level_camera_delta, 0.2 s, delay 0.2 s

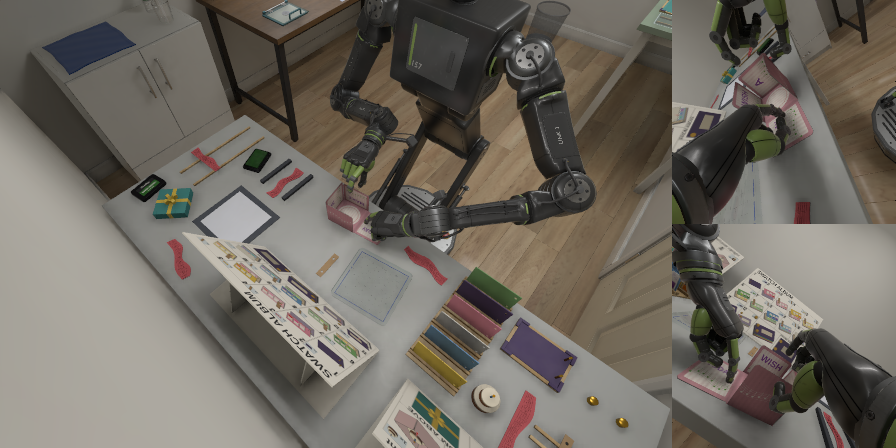R 35 747 602, -31 78 -55, -40 -63 -66, 31, tips 17 18 107, 15 83 116, 6 44 74, -10 40 66, -21 39 59. L 115 834 501, -8 100 3, 84 9 -53, 0, tips 33 -78 95, 29 -110 121, 5 -40 64, -10 -37 58, -22 -38 54. Base. Camera 838, -2 84 55, 100 3 0

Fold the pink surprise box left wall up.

R493515509523506485491t500505499i501492492m500500500r500500500l500500499 L503506500498500497500t500500501i499510503m500500500r500500500l500500501 B500500500
